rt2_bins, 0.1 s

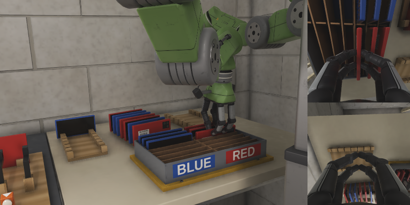R 471 -334 171, 0 0 -100, -98 22 0, 0, tips 18 -7 146, 18 6 146, -18 7 146, -18 -6 146. L 253 -85 72, 13 -3 -99, 97 -22 14, 4, tips 18 10 146, 18 -10 146, -18 -10 146, -18 10 145. Base. Camera -255 531 317, 78 -59 -20, -61 -79 -4

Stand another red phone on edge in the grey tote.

0 128 128 128 128 128 128 255 128 128 128 128 128 128 128 128 128 128 128 128 128 128 128 128 128 128 255 128 134 131 128 118 132 128 118 133 128 137 132 128 128 128
